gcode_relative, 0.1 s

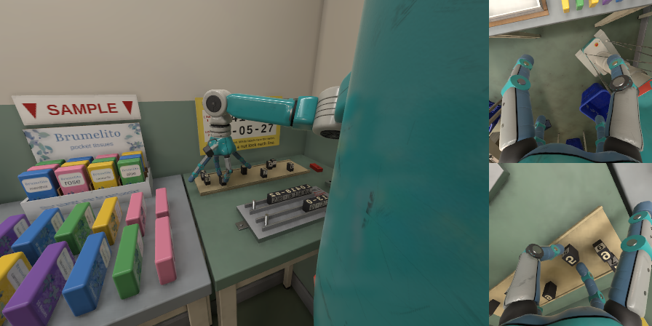R 439 -488 36, 0 0 -100, 87 -48 0, 30, tips 0 -22 123, 96 0 108, 0 22 123, -95 0 109. L 378 179 345, 0 0 -100, 0 -100 0, 126, tips 0 73 123, 73 0 123, 0 -73 123, -73 0 123. Base. Head -60 22. Camera 123 -80 285, 47 -80 -37, -86 -50 0

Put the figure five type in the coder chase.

T1 G91 G1 X0.0 Y0.0 Z0.0 A0.0 B0.0 C0.0 S28.9
T1 M100 (thumb) 0.0 2.0 0.0
T1 M100 (middle) 0.0 -1.7 -0.2
